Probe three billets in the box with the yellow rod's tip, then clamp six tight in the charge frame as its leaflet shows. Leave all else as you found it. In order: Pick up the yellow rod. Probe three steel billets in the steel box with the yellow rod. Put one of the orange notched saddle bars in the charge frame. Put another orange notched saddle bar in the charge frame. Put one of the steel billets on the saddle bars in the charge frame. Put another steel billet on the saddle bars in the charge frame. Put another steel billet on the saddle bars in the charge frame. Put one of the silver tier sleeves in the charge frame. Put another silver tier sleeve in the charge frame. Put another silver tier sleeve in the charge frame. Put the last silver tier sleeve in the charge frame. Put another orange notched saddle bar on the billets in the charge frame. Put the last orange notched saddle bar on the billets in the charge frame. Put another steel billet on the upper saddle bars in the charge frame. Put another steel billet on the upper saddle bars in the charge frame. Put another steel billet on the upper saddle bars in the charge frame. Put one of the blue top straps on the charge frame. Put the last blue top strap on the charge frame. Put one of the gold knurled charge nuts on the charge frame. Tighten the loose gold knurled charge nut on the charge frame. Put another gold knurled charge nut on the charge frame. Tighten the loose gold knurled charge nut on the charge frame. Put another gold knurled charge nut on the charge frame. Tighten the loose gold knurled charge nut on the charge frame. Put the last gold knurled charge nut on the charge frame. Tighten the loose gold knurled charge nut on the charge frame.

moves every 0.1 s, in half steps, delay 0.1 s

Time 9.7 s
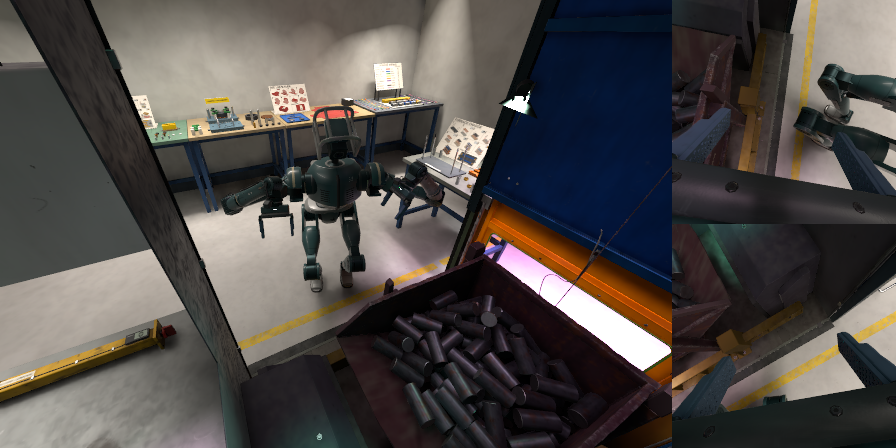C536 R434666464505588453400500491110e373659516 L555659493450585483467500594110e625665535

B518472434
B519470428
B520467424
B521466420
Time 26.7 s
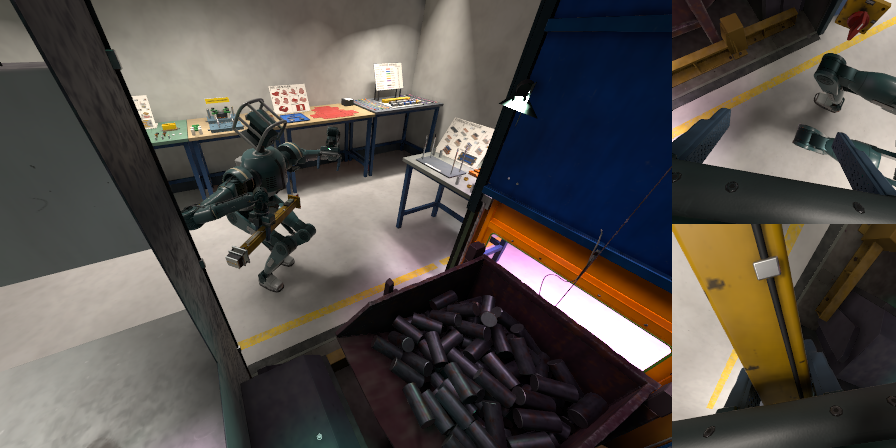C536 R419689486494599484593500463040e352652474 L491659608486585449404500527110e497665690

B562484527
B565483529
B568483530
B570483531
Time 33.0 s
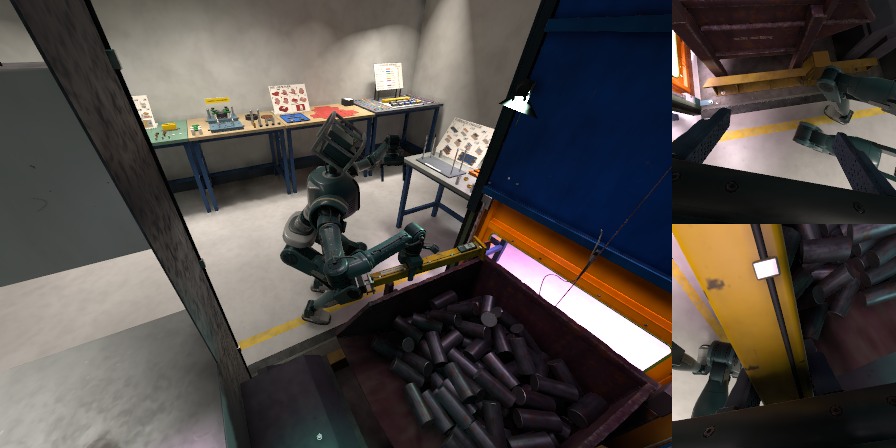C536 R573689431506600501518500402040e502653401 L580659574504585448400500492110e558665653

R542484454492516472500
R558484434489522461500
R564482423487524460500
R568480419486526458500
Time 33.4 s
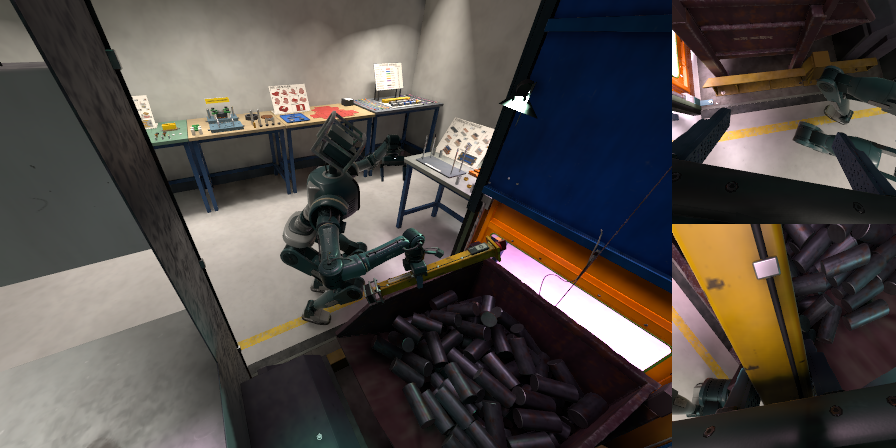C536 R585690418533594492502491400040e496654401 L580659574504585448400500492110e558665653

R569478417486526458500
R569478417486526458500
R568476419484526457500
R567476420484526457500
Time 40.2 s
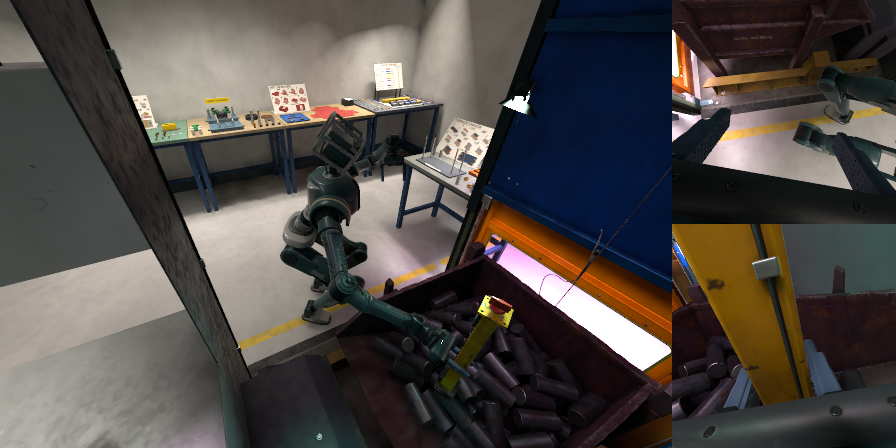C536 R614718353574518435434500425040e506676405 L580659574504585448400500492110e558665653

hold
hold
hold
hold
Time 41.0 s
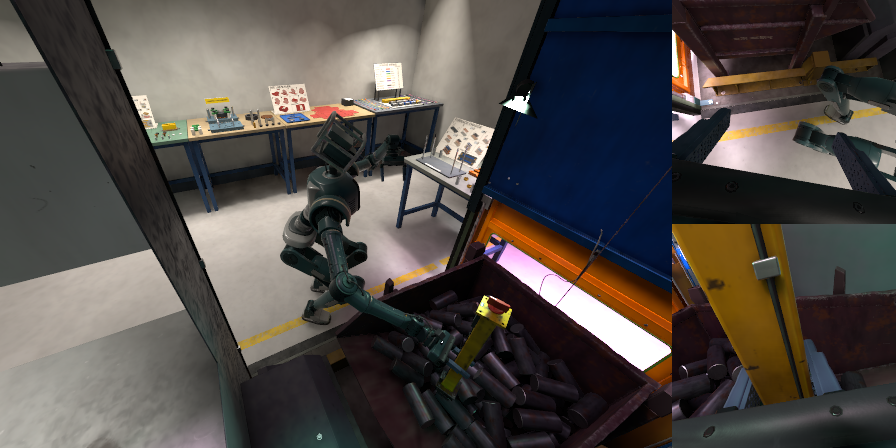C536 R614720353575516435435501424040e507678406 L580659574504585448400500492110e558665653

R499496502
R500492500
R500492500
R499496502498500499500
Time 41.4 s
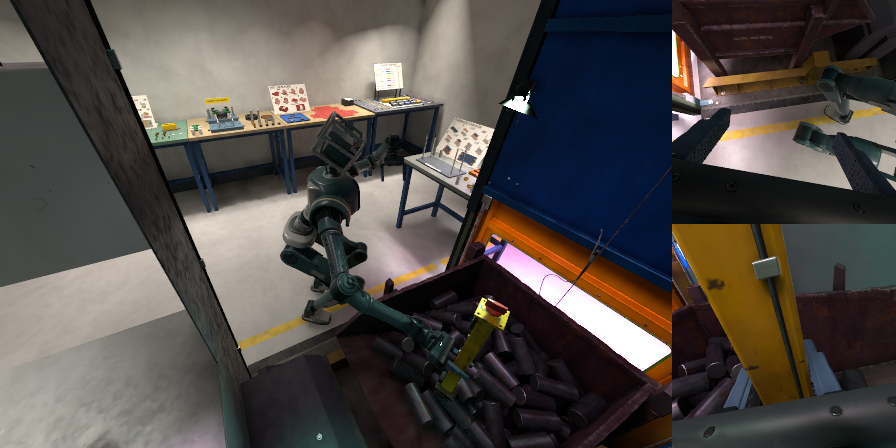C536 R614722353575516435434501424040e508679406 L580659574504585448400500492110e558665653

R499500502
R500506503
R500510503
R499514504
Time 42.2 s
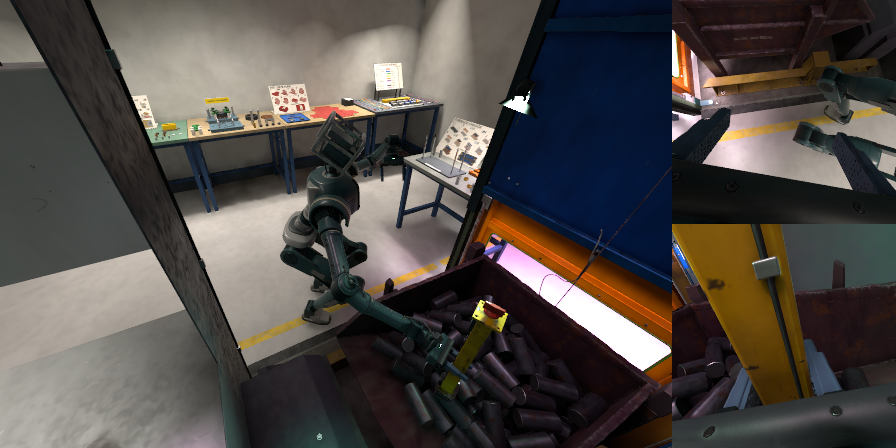C536 R614723353574516435434501425040e508680407 L580659574504585448400500492110e558665653

R500494503499500502500
hold
hold
hold
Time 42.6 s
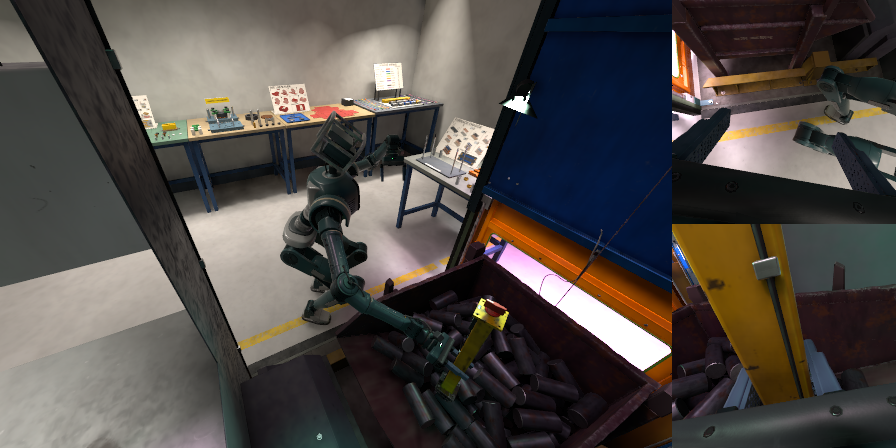C536 R614722353574516435434501425040e508680407 L580659574504585448400500492110e558665653

R499464502
R493430502
R474410496
R450394481
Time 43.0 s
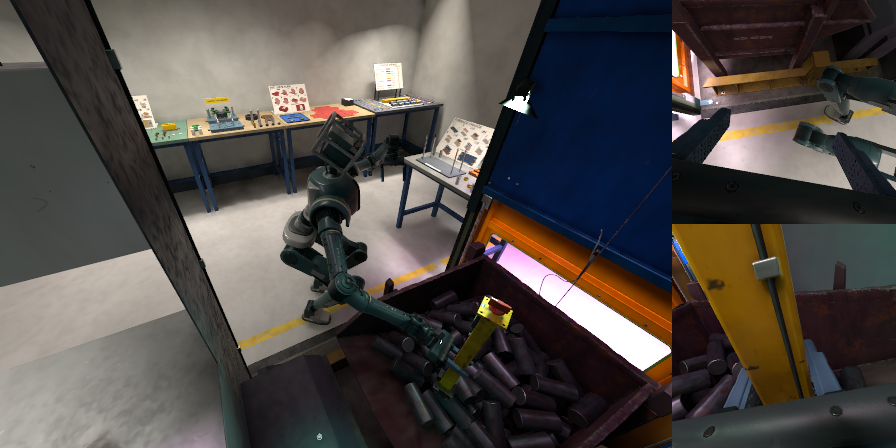C536 R612716354574521436435500424040e503674404 L581659574504585448400500492110e558666653

R424420471
R409458471495500496500
R404486470
R414496471
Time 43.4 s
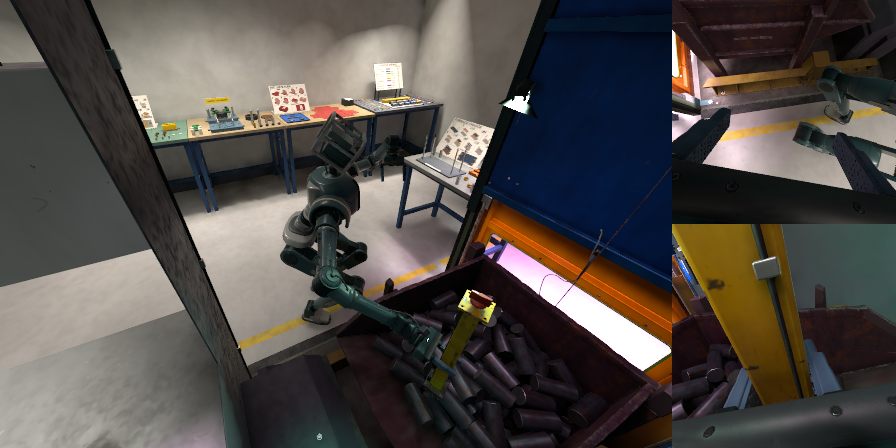C536 R594710349575516436435501424040e490663401 L580659574504585448400500492110e558665653

R442512476
R469520484
R489510491
R495486493
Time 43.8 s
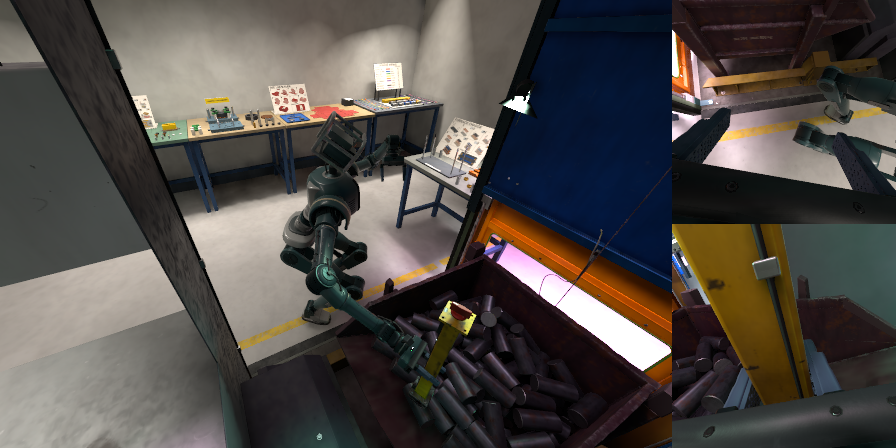C536 R586718346575517436435500424040e488663402 L581659574504585448400500492110e558665653

hold
hold
hold
hold
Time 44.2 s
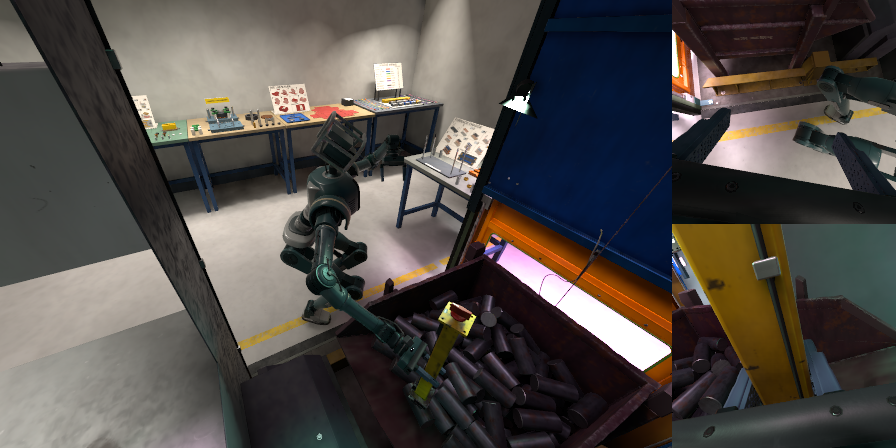C536 R586717345575517435435500424040e488662402 L580659574504585448400500492110e558665653

hold
R498482499
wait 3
R499486502
R499490502
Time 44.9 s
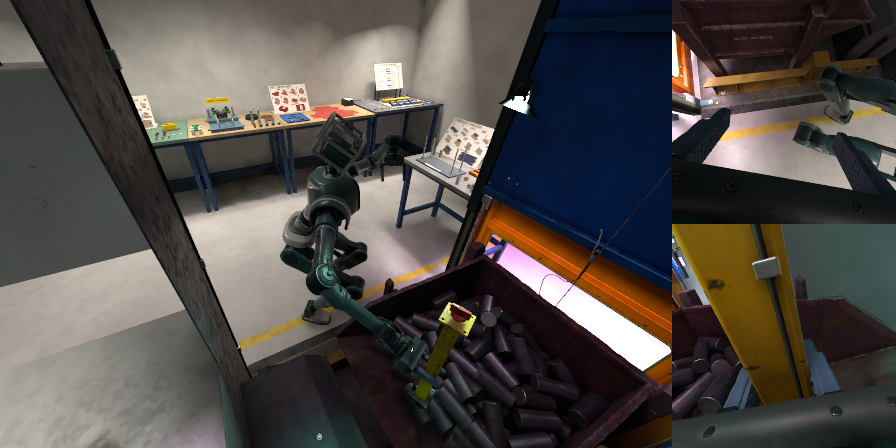C536 R586717345574517435434500424040e488662402 L580659574504585448400500492110e558665653

R499494502
R499496502
R499496502
R499498502
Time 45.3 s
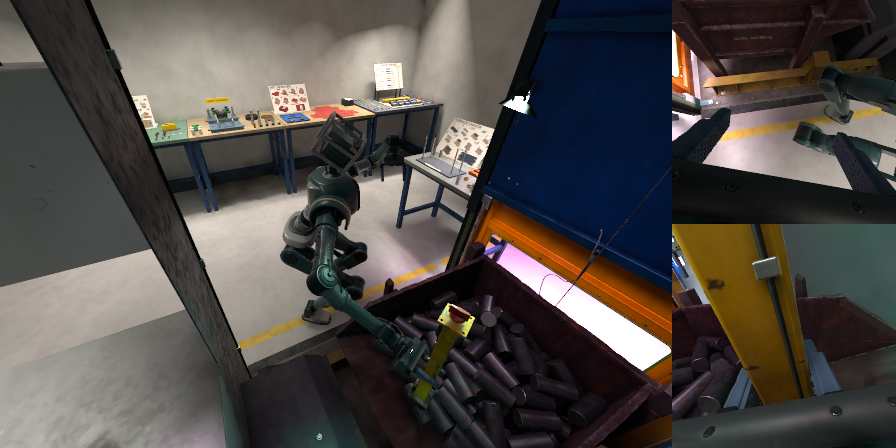C536 R586719345575516435434500424040e489664402 L580659574504585448400500492110e558665653

R499498502
R497496500
R498494499
R500494500500500500500
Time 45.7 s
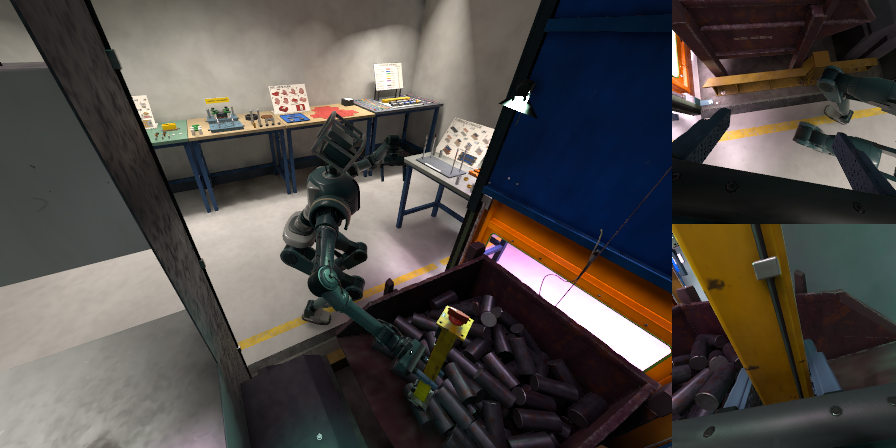C536 R586722345575516435434500424040e489665402 L580659574504585448400500492110e558665653

R500500503
R500504503
R499510502
R499514502
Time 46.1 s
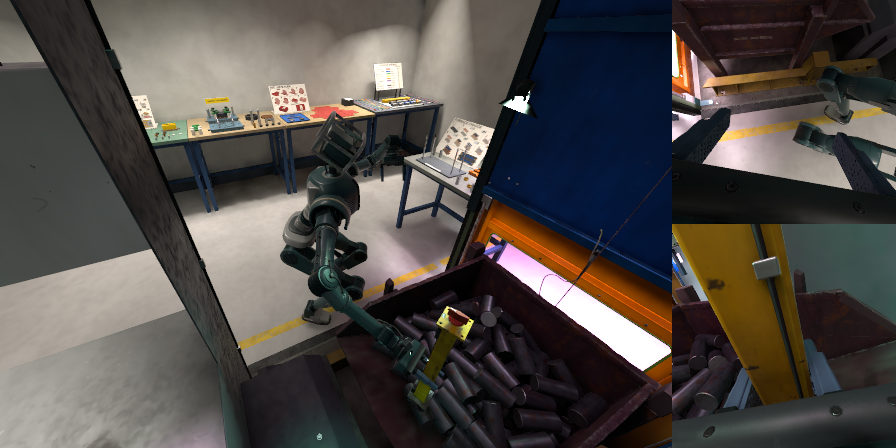C536 R586722345574517435434500425040e490666402 L580659574504585448400500492110e558665653

R500516503
R500518503
R500520503
R499490502 L500500500
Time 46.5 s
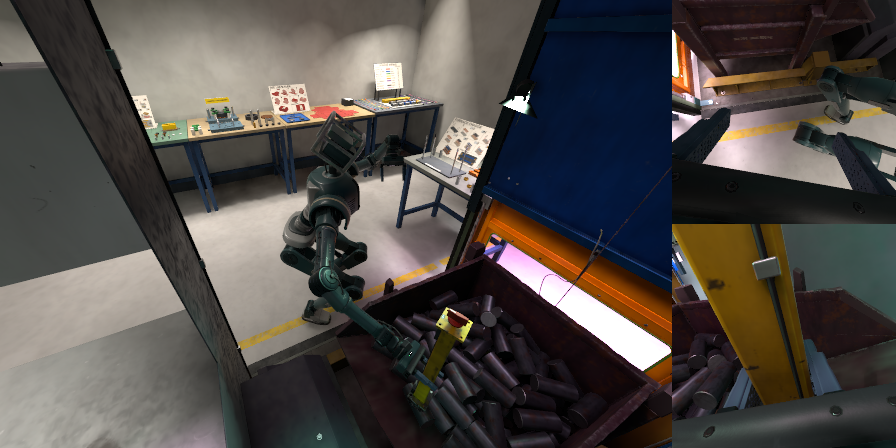C536 R586723345574517435434500425040e490667402 L580659574504585447400500492110e558665653

hold
hold
hold
hold
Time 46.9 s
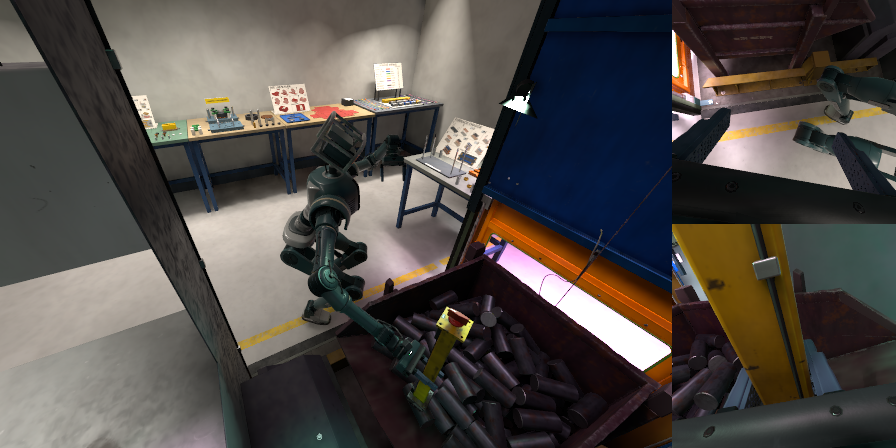C536 R586722345574517435434501425040e489666402 L580659574504585448400500492110e558666653

hold
R500478503
R502452504
R502426501
R500408497
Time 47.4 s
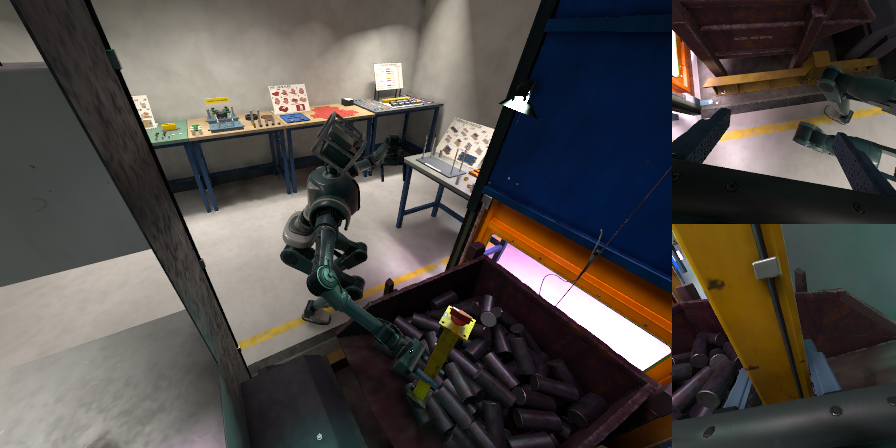C536 R586717345574519436435500424040e487661401 L580659574504585448400500492110e558666653

R500420500
R502442504
R502458501
hold
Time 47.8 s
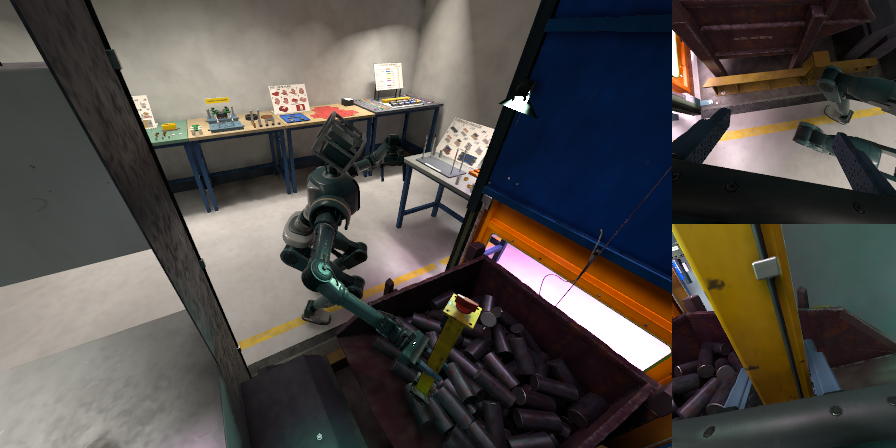C536 R586707345574518436435500424040e485657401 L580659574504585448400500492110e558665653

hold
hold
R497448503
R498410509500498503500
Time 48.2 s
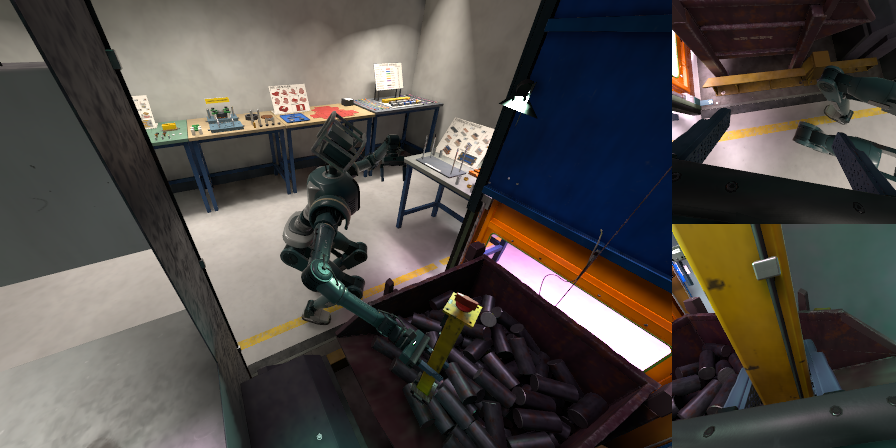C536 R586705346574519436435500424040e484655401 L580659574504585448400500492110e558666653

R495384530501494508500
R491392559501488517500
R489422591503480527500
R487448613504474535500
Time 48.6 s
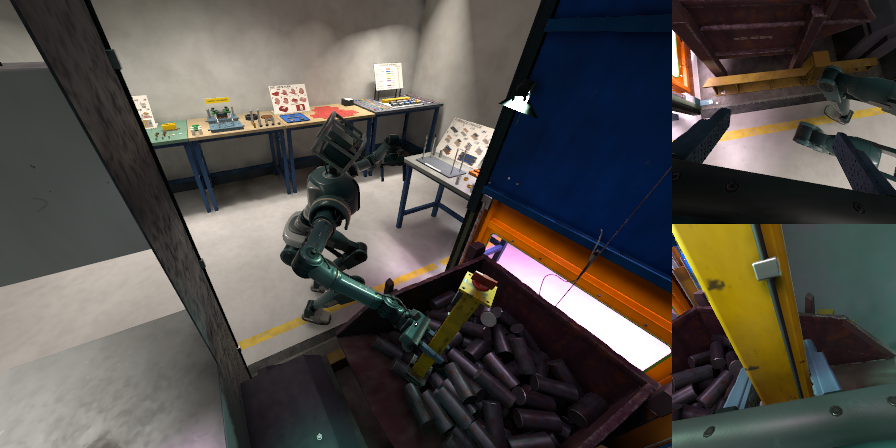C536 R583688356575533443441494419040e475637405 L580659574504585448400500492110e558665653

R483474626507470541500
R482484625508470539500
R482488625508470539500
R482492619507470538500
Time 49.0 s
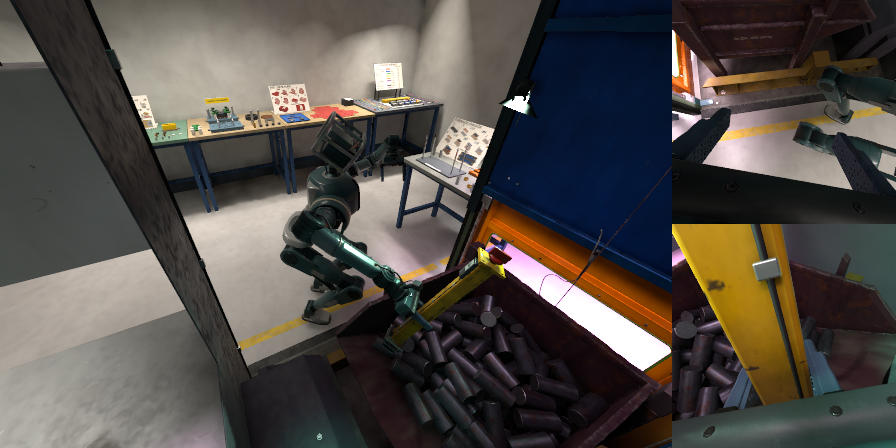C536 R578687382569561462463485408040e483607417 L580659574504585448400500492110e558665653

R485490585505478525500
R489488546502488513500
R493486523503494505500
R493488523502496507500
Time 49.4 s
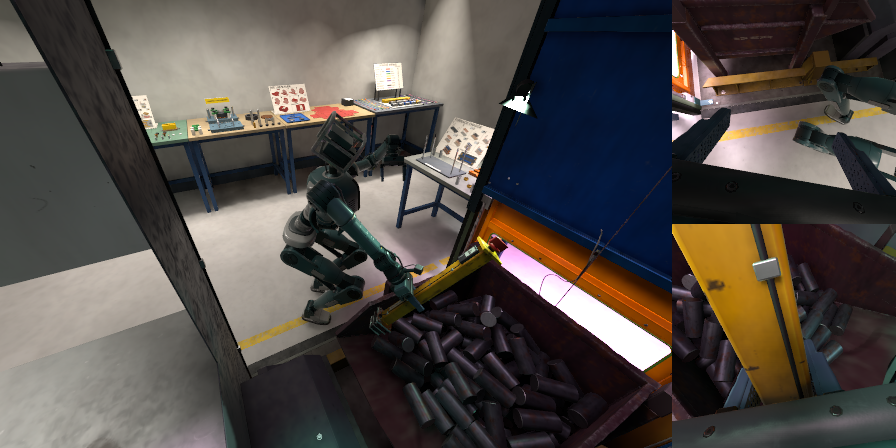C536 R576688395563572472476483404040e491595428 L580659574504585448400500492110e558665653

R493486526501496508500
R492486525501494508500e514486520
R490488523502494507500e507492514
R492486525502494507500e501496511
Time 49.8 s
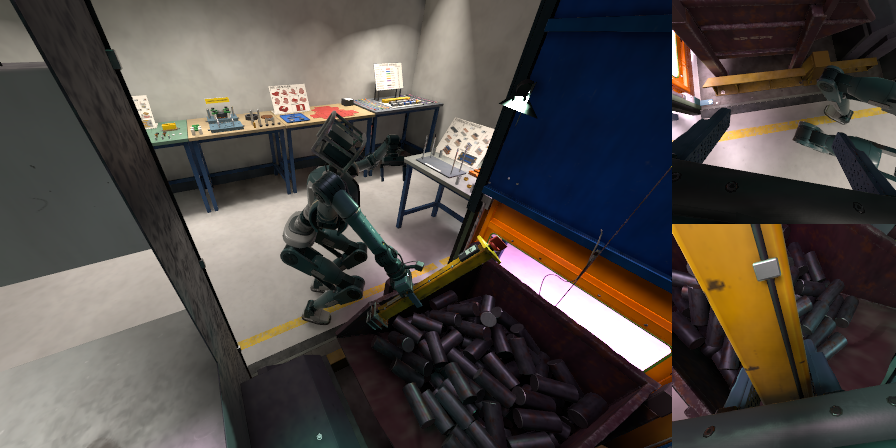C536 R575688399559577474480483404040e495591432 L580659574504585448400500492110e558665653

R493486526500494506500e496498510
R495484527500494506500e492500509
R486488549503488515500e462520483
R477490581508482528500e431546451
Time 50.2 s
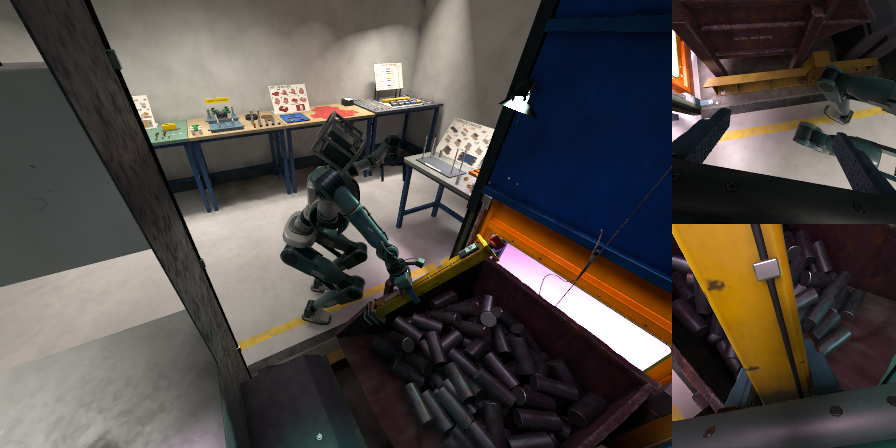C536 R574688405552583478486483402040e492592432 L581659574504585448400500492110e558665653

R472488605510474535500e441558443
R472486608508470533500e468560446
R471486604507466535500e497552455
R473486593505464534500
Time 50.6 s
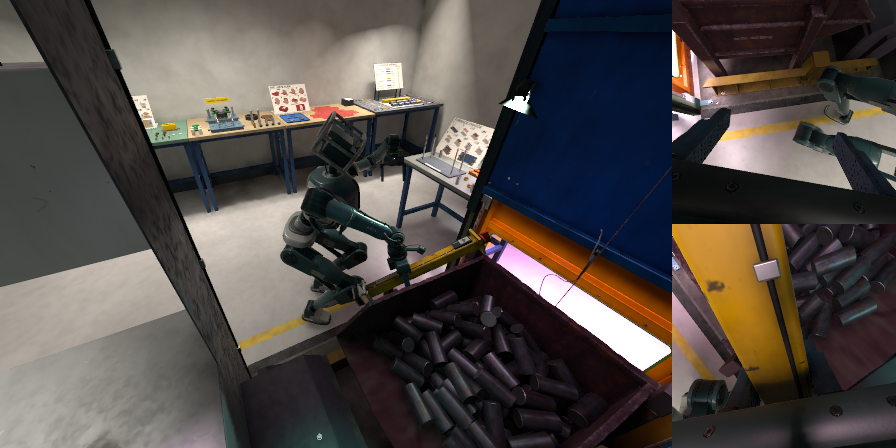C536 R567689427527596493511489401040e487602421 L580659574504585448400500492110e558665653

R474486578504460530500
R476488561500456524500
R478488544499452520500
R481488525496452517500
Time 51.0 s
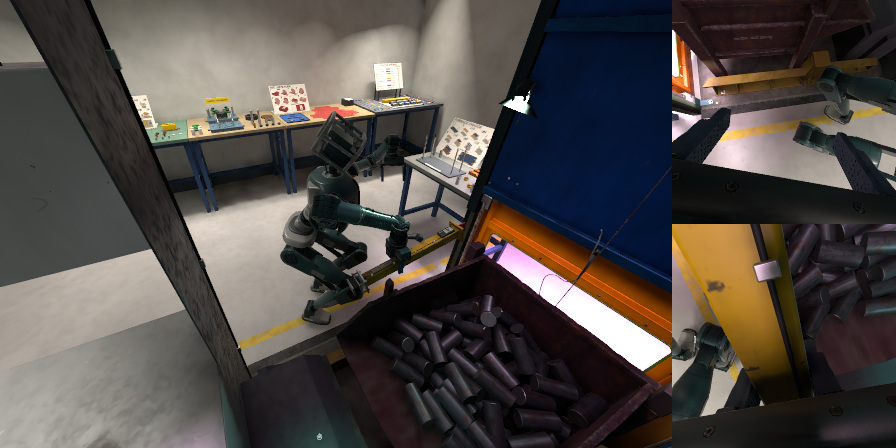C536 R562689441507600498545495411040e494603420 L580659574504585448400500492110e558665653

R484486510495450515500
R484486497494450510500
R488486490493450508500e494510492
R488486487492450506500e494508498
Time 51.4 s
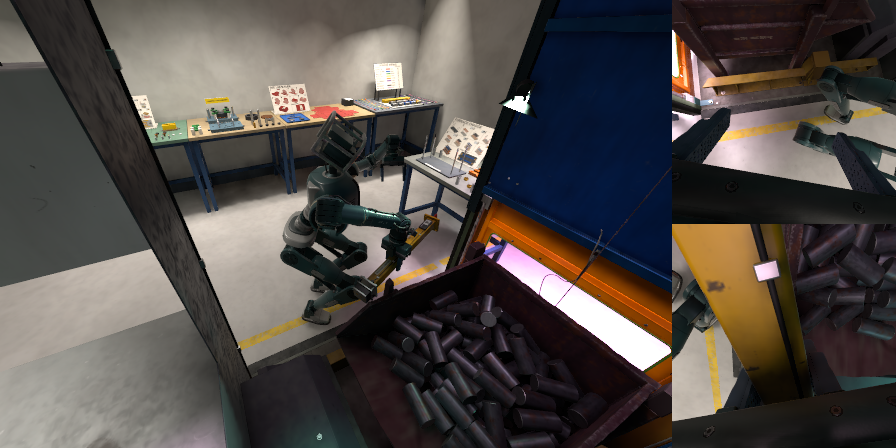C536 R559689441500600494576496435040e495605418 L580659574504585448400500492110e558665653

R489486485492450506500e493508496
R486486485491452508500e491508495
R486484485491452508500e491506498
R488484487492454506500e490506499
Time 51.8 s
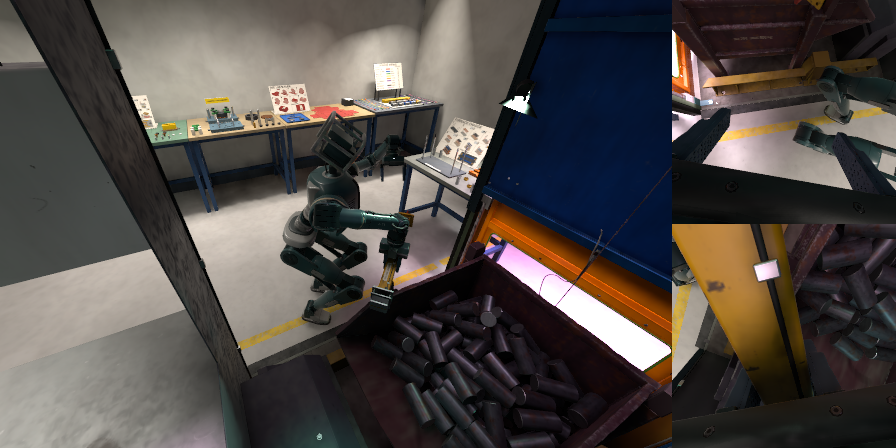C536 R557689438499599488594497465040e494607416 L580659574504585448400500492110e558665653

R489484488493460505500e489508498
R492484491493468505500e493504499
R495484493495480503500e496500502
R497484497496492502500e499496504
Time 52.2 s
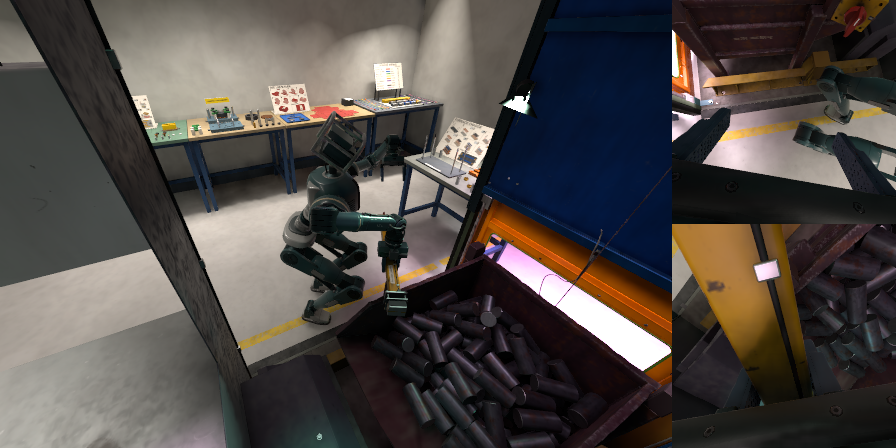C536 R555689435499599484600500495040e491610415 L580659574504585448400500492110e558665653

Re499496504
hold
hold
hold
hold
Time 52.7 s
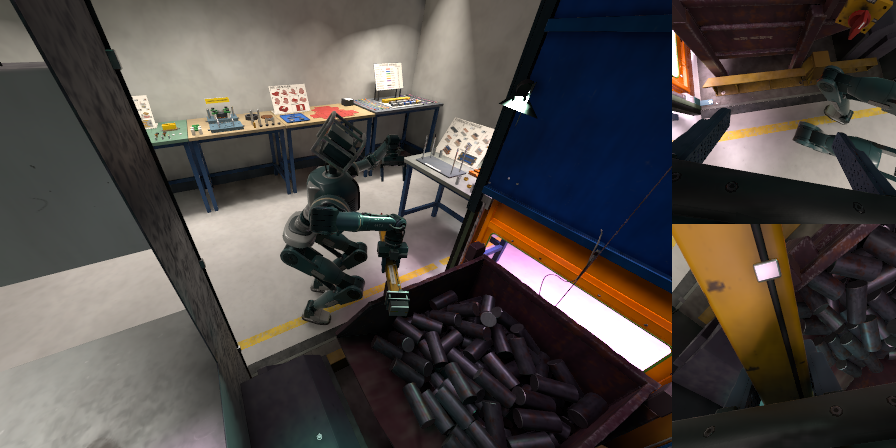C536 R555689435499598483600501496040e491610414 L580659574504585448400500492110e558665653

R499488504
R500490506
R499490504
R500486503
hold
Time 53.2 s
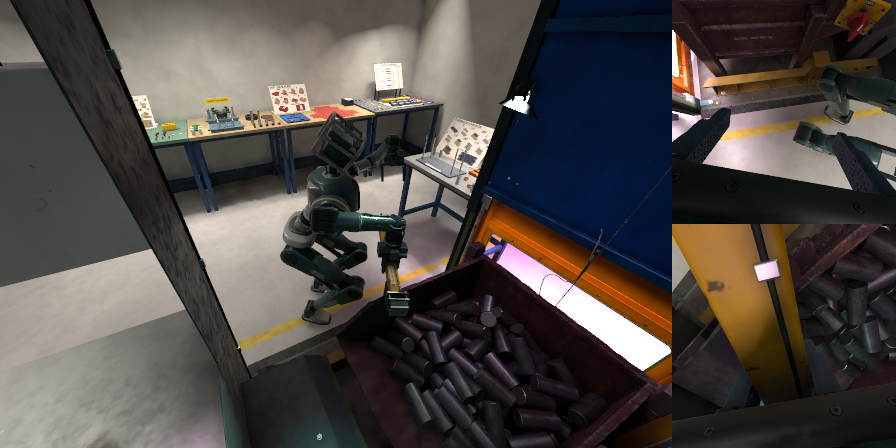C536 R555690435499598483600500496040e492610414 L580659574504585448400500492110e558665653

hold
B498500500
B494501498
B488502497
B480504495
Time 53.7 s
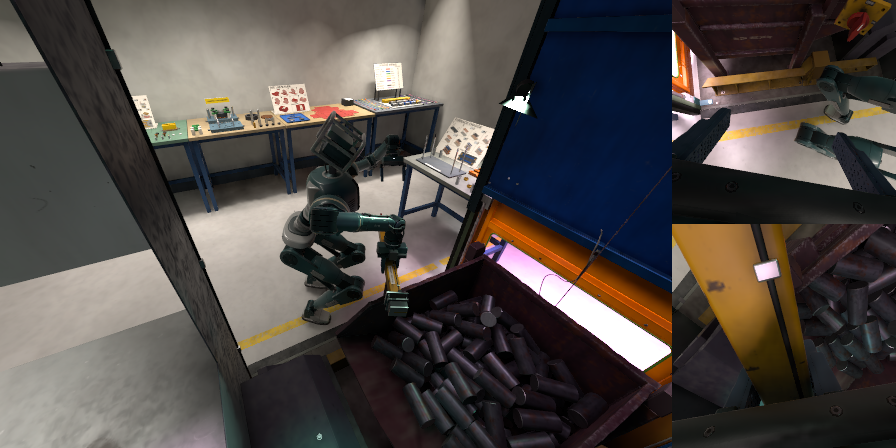C536 R553690435499599483600501496040e489610415 L579659574504585448400500492110e556665653

B473505494
B467506492
B461507490
B456508489
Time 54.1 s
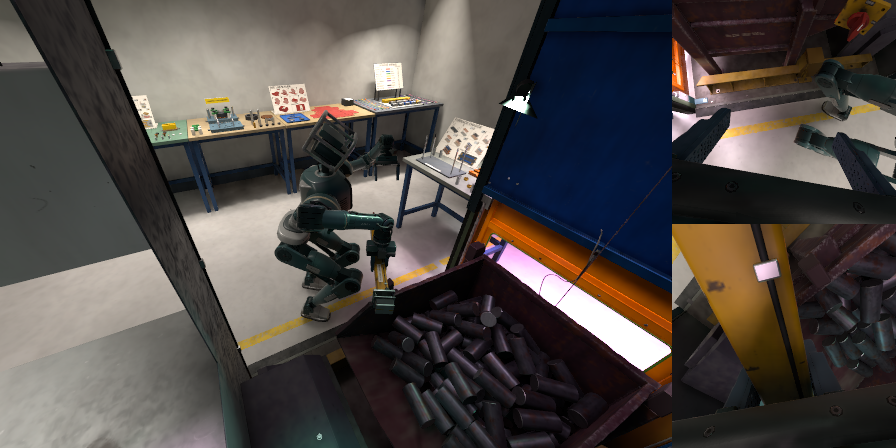C536 R539690438498599483600500494040e473610420 L568659577503585448400500494110e546665656

B450509488
B445510486
B441511485
B438512484
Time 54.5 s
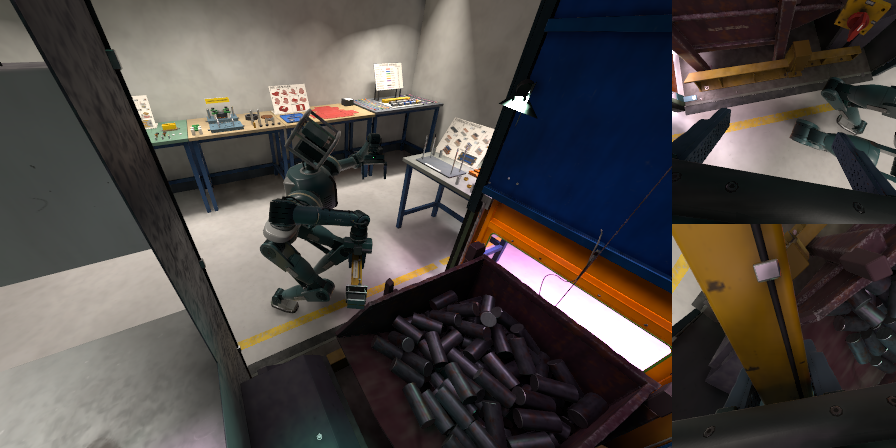C536 R515690444498599483600500490040e447610429 L549659581501585447400500498110e529665662

B434512484
B431513483
B429513483
B428514482
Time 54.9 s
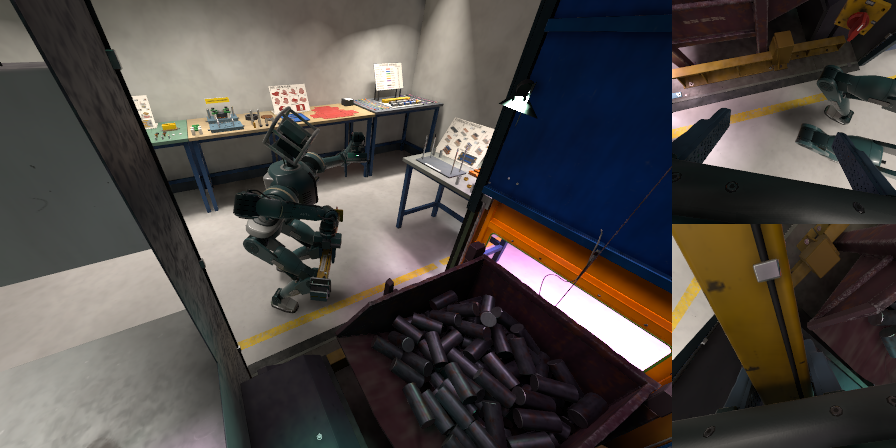C536 R483690453497599483599500485040e414610441 L524659588498585448400500503110e507665670

B427514482
B427514482
B427514482
B428514482
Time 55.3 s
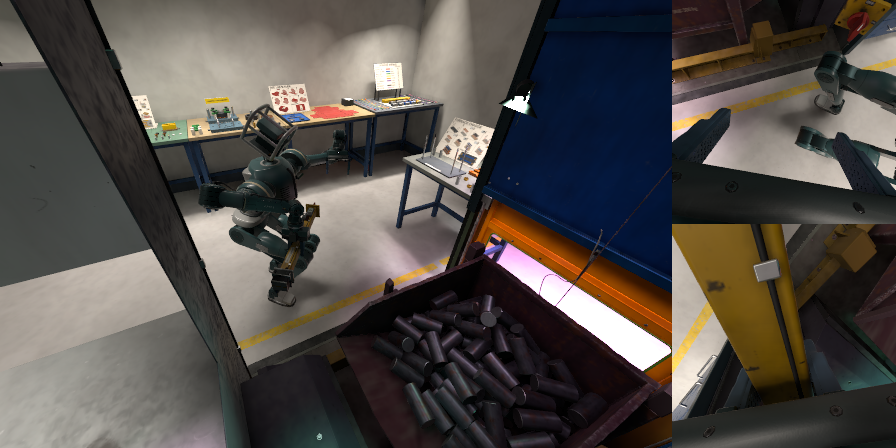C536 R449690465496599483598500480040e379610457 L497659598496585448400500508110e484665680

B431513483
B433512483
B437512484
B440511485
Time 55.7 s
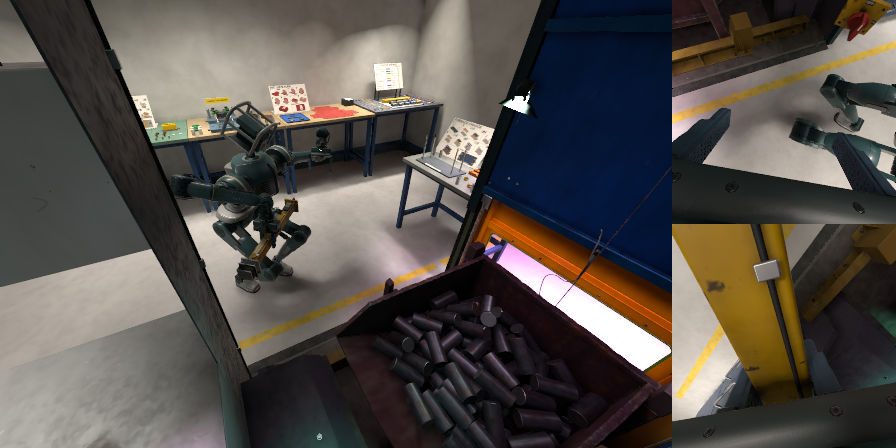C536 R420690476496599483597500476040e355610469 L474659607493585448401500513110e469665688

B444510486
B448510487
B453509488
B459508490
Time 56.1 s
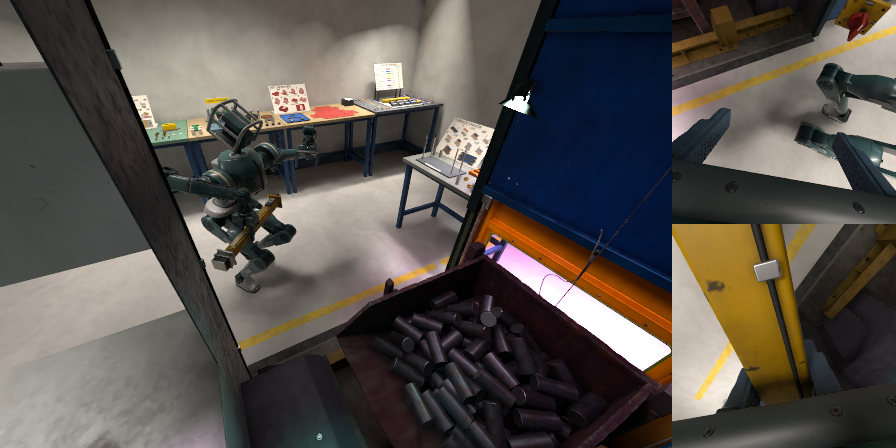C536 R392690489495599484596500471040e324610486 L452659617491585448402500518110e449665700

B465506492
B471505493
B477504494
B483503496
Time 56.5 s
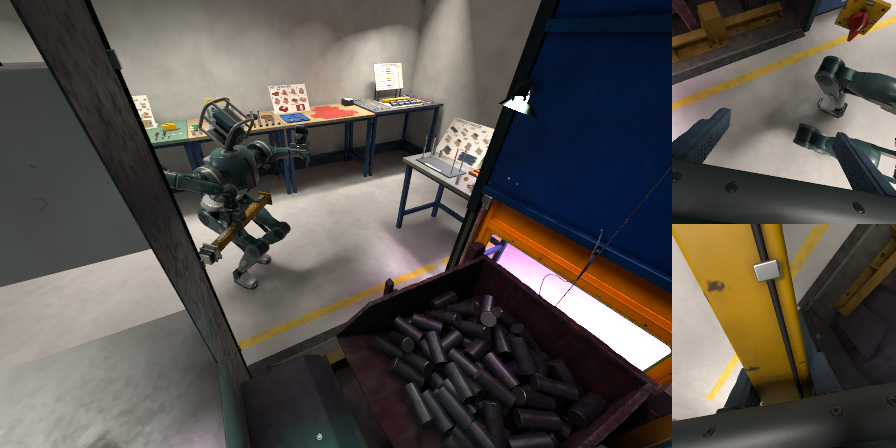C536 R379690495494598484595500469040e313610493 L442659622490585448402500520110e441665704

B491501498
B498500498
B502497496
B505494491
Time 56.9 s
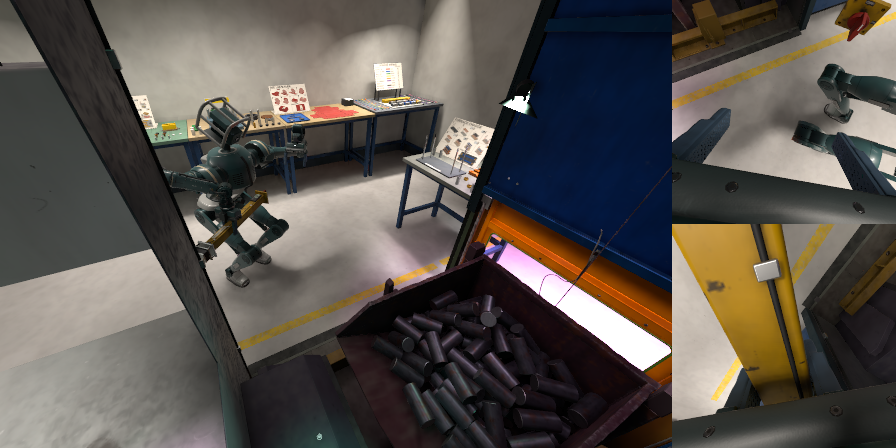C536 R374690498494599484595500468040e307610495 L438659624489585449402500521110e439665705

B508490486
B511486480
B513482475
B516478470
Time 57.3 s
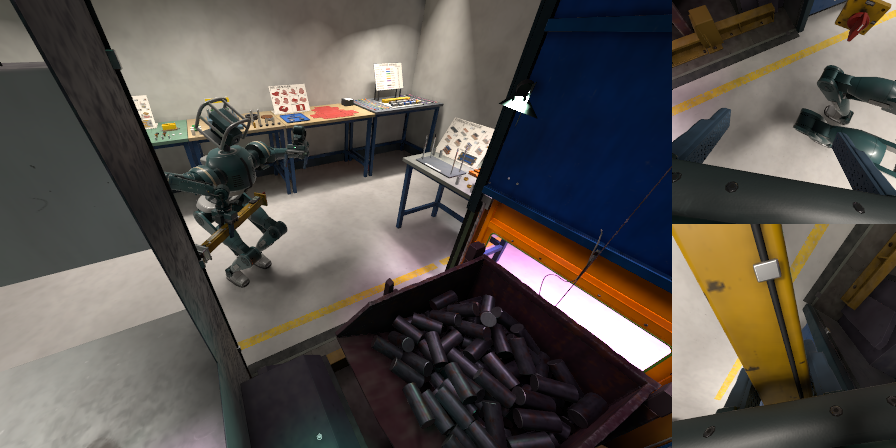C536 R371690492494598484594500465040e304610492 L439659615487585449403500524110e443665697

B518475466
B521473462
B523470457
B525467453
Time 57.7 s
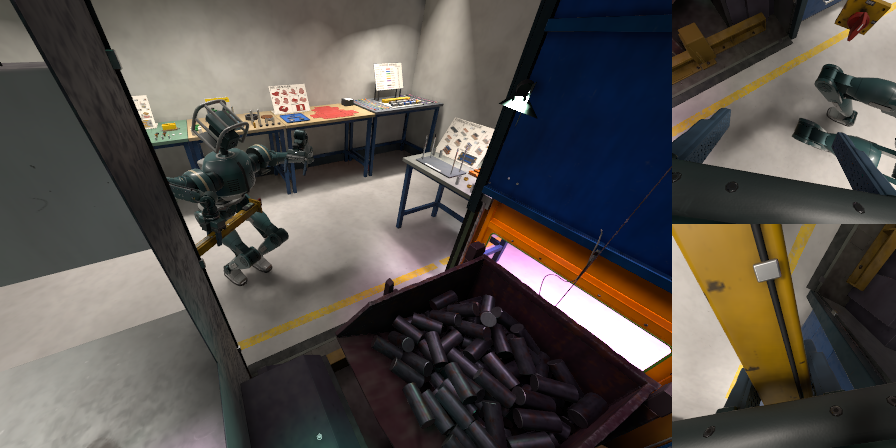C536 R360690477492599485590500456040e295610484 L441659593482585450406500534110e453665674

B526464451
B527463449
B528461447
B528461445
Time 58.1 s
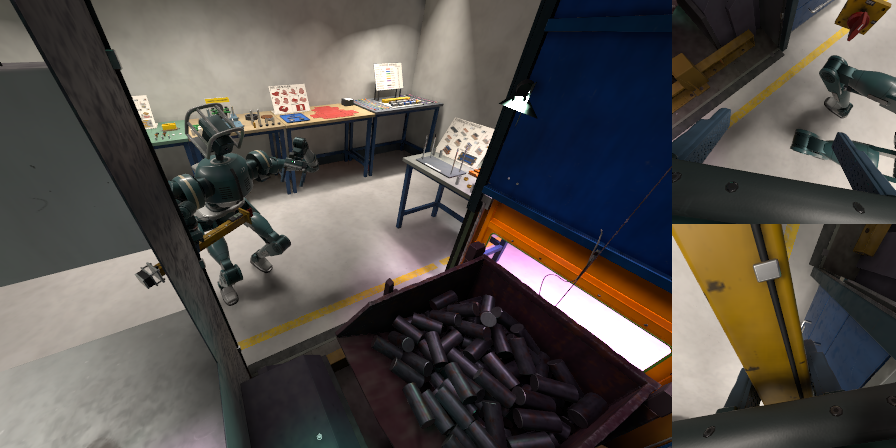C536 R341690454490599486581500441040e275610471 L440659556474585454413500549110e465665629

B529459444
B530459443
B530459443
B530459443
